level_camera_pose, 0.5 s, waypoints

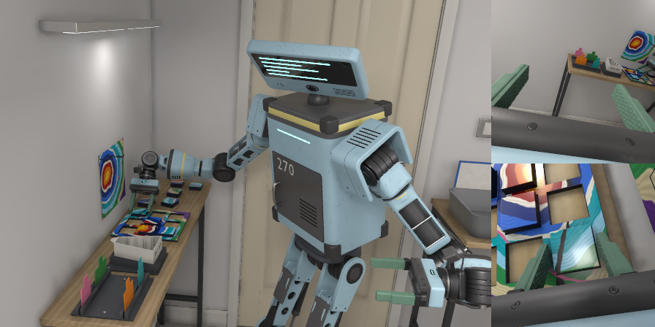R -378 747 1623, -6 72 -69, -100 -1 8, 60. L 312 523 838, -98 7 16, 16 -5 99, 110. Base. Camera 782, 2 31 95, 100 -5 0
R405687656494572431400499508060 L578631460402507516516495599110 B500500500

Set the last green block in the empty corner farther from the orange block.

R405681656494572431400499508061
